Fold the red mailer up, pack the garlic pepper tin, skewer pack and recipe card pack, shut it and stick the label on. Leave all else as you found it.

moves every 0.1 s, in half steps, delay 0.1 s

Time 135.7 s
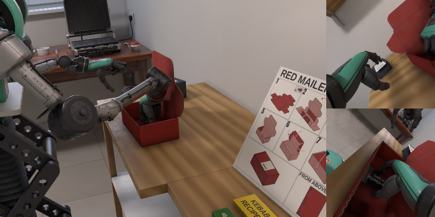C521 R477629544500600500464500593067t515505624i524586625m506586625r490541560l478540554e439583457 L449605598556582511419557485073t515497625i524409626m506409625r490460567l479461559e323585567

R497400488l501499504
R495396476500502500500t500503500i500498500m500497500r500499505l501500504
R503424452501514502500t500502500i500499500m500499500r500500502
R516464428501530502500t500508500i500496500m500496499r500500499l500501500
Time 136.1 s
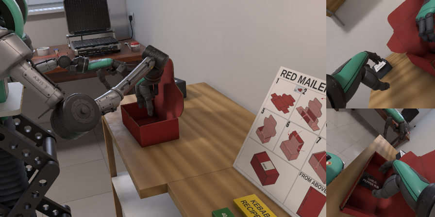C521 R477610539501600500468500595063t515508624i524585625m506585625r490540566l479539559e441581451 L449605599556582511419557485073t515497625i524409626m506409625r490460567l479461559e323585567

R523488414499538503500t499500500i500500499m500499500r499500500l500500501
R524492411498540501500t500506500i500496500m500496500r500500499l500500499
R523492414500540500500t500499500i500499500m500500501r500500501l500499501
R523492414500540500500
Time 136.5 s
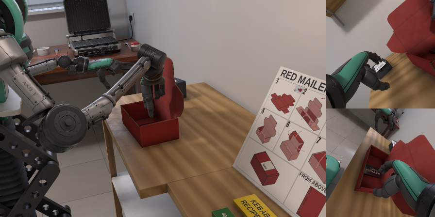C521 R481608521500600500495500600055t515512625i524582625m506582625r490540565l479539559e435582435 L449605598556582511419557485073t515497625i524409626m506409625r490460567l479461559e323585567

R523490414500542500500i500501500m500501500
R525490413498540501500
R527494409498538501500
R532500405500536500500
